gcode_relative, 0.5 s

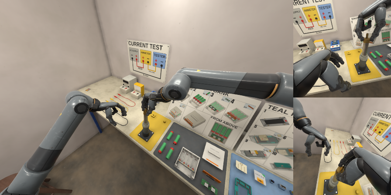R 491 26 212, -14 27 -95, 89 45 0, 17, tips 17 26 123, 25 62 125, 6 59 125, -14 43 57. L 484 176 149, -20 -42 -89, -91 41 2, 60, tips 17 -8 124, 27 -85 125, 6 -85 125, -13 -40 66. Base. Head 3 38. Camera 136 5 574, 79 4 -61, 5 -100 0

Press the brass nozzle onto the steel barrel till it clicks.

T1 G91 G1 X-0.9 Y1.5 Z-2.5 A-5.5 B-2.7 C0.1 S2.1
T2 G91 G1 X0.0 Y0.0 Z0.0 A0.0 B0.0 C0.0 S59.6
